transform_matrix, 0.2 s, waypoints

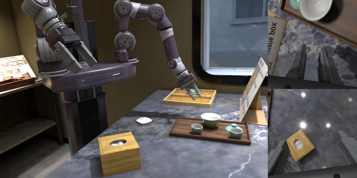R 418 -178 416, 43 39 -81, 67 -74 0, 94. L 294 472 137, 47 26 -84, -61 -60 -53, 25. Base. Camera 1040 -410 503, -81 52 -26, 56 83 -8
right matrix: 0.604 0.673 0.428 0.418 0.545 -0.740 0.393 -0.178 0.581 -0.004 -0.814 0.416; gripper: 0.094
left matrix: 0.640 -0.607 0.472 0.294 -0.759 -0.596 0.262 0.472 0.122 -0.525 -0.842 0.137; gripper: 0.025
base: 0.000 0.000 0.000

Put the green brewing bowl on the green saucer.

right matrix: 0.604 0.673 0.427 0.417 0.545 -0.740 0.394 -0.178 0.582 -0.005 -0.814 0.417
left matrix: 0.415 -0.776 0.475 0.335 -0.909 -0.371 0.190 0.427 0.029 -0.511 -0.859 0.134; gripper: 0.027
base: 0.001 0.000 0.000
